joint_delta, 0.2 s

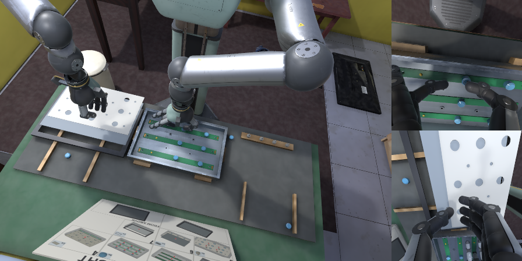R joints 109 48 -121 120 -69 2 -20, 450 -243 947, 1 0 -100, -100 0 -1, 10, tips 0 -15 145, 23 13 146, 0 13 146, -23 13 146. L joints 94 15 -115 114 -66 -7 100, 395 43 871, 0 0 -100, -5 100 0, 29, tips 0 24 129, 23 -102 130, 0 -22 131, -23 -100 131. Torso joints 771. Base. Camera 792 114 1608, -48 -1 -88, -21 97 11

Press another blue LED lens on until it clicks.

R499500500498500501499501t500499501i500501500m500501500r500501500 L489496495489505492493501t500501500i500500500m500500500r500498497 B500500500
